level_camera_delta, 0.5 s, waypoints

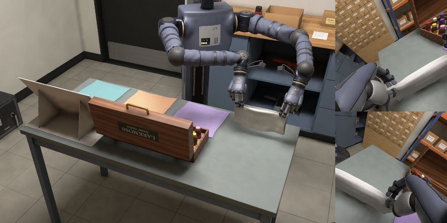R 342 933 1453, 14 99 -10, -43 -4 -90, 3, tips 16 40 123, 23 59 125, 6 59 124, -10 43 56, -22 42 51. L 521 935 1369, -17 99 4, 43 4 90, 4, tips 16 -39 123, 24 -59 125, 6 -59 125, -11 -43 56, -22 -42 51. Base. Camera 1885, -1 56 83, 100 1 0

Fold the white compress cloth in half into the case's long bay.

R500493500500500500497t501515494i499493498m499494498r500500500l500500500 L499494501500500500496t501486494i499507498m500509496r500500500l500500500 B500500500
